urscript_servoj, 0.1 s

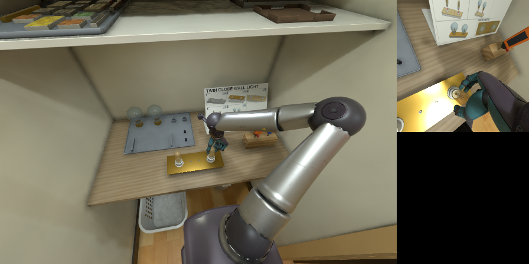R joints 53 49 71 117 110 -63 -68, 447 3 958, -22 36 -91, 47 -77 -42, 39, tips 16 20 124, 24 74 125, 6 74 125, -10 42 59, -22 40 53. Torso joints 730. Base. Camera 19 141 1613, 65 -10 -75, -15 -99 0
servoj([0.9269, 0.8582, 1.2409, 2.0361, 1.9281, -1.0960, -1.1868])
rq_move(151)
set_thumb([0.016, 0.020, 0.124])
set_index([0.024, 0.074, 0.125])
set_middle([0.006, 0.074, 0.125])
set_ring([-0.010, 0.042, 0.059])
set_little([-0.022, 0.040, 0.053])
set_torso([0.730])
set_base([0.000, 0.000, 0.0000])

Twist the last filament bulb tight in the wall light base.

servoj([0.9996, 0.9626, 1.3284, 2.0301, 1.8367, -1.0501, -1.8531])
set_thumb([0.015, 0.020, 0.124])
set_index([0.024, 0.073, 0.125])
set_ring([-0.010, 0.041, 0.061])
set_little([-0.022, 0.039, 0.056])
